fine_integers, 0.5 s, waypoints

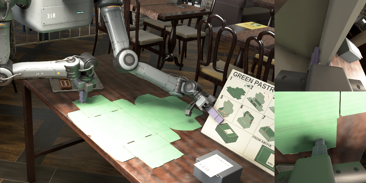R 63 109 797, -18 3 -98, -10 -99 -1, 0. L 639 393 859, 93 -23 -28, -8 -88 46, 7. Base. Camera 1226 -771 1545, -62 66 -43, 70 71 9
6290,10856,79722,-31001,1554,2919,0,63944,39285,85884,21974,2906,15526,709,0,0,0

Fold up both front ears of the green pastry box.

3602,9761,78619,-31073,1470,3334,0,62738,37378,85664,22122,2234,14946,22,-54,7,-2
